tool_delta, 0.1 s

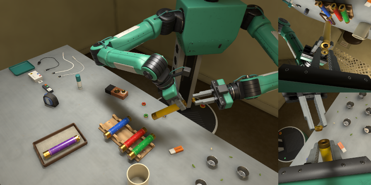R 176 587 616, 57 82 -3, -3 -1 -100, 29. L 233 566 622, -97 21 -10, 16 28 -95, 20. Camera 793, 1 65 76, 100 -1 0

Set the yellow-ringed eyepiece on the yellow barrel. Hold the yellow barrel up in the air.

R501500501500500500471 L499500499500500500480
